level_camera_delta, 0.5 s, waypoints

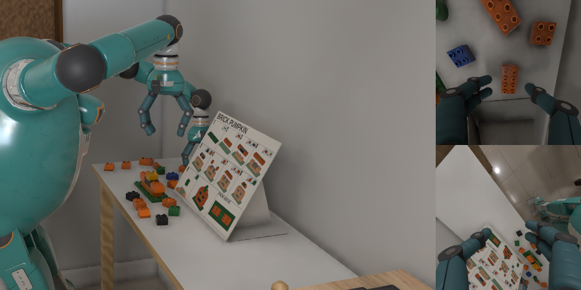R -111 355 1442, 1 100 1, -98 1 20, 56, tips 0 -37 146, 12 36 147, -12 36 147. L -34 630 2023, 3 99 -10, 97 0 24, 55, tips 0 37 145, 12 -35 146, -12 -35 146. Base. Camera 681, 1 26 97, 100 -4 0

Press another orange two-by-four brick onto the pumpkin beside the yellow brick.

R500500500t500500500i500500500m500500501 L502525501500501500473t500484500i500515500m500514500 B500500500
